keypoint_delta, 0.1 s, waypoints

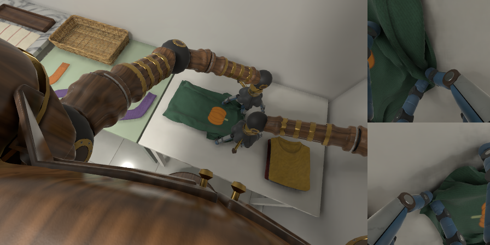R 294 890 297, 4 100 8, -15 -8 99, 0, tips 0 -3 178, 116 0 177, 1 16 177, -115 0 177. L 348 896 494, 2 100 5, 29 -5 96, 0, tips 0 5 179, 114 0 177, -2 -14 178, -115 0 178. Base. Camera 916, 0 91 41, 100 0 0

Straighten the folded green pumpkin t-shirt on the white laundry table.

R500500498500499503500499503t500523483i500500500m499468478r499500500 L500500502501499505498499497t500499498i515500492m502507497r486500493 B500499500
